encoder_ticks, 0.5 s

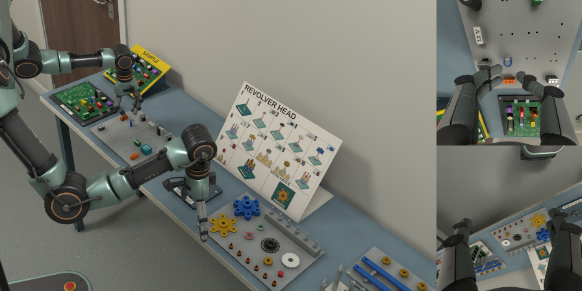R joints 21 21 93 21 -114 -89, 509 -358 243, 0 0 -100, 0 100 0, 126, tips 0 -75 146, 12 74 147, -12 74 147. L joints 7 17 80 16 -85 16, 459 361 63, 4 2 -100, -94 -33 -4, 23, tips 0 21 146, 12 -19 147, -12 -20 146. Torso joints 926. Base. Camera 229 -1244 1245, 27 72 -64, 95 -30 6
2291,2287,3104,2292,751,1036,126,0,-75,146,12,74,147,-12,74,147,2122,2245,2959,2234,1086,2235,23,0,21,146,12,-19,147,-12,-20,146,926,0,0,2048

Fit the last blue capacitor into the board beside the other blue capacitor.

2291,2288,3103,2294,752,1036,126,0,-75,146,12,74,147,-12,74,147,2141,2216,2923,2202,1101,2301,23,0,20,146,12,-19,147,-12,-19,146,926,0,0,2048
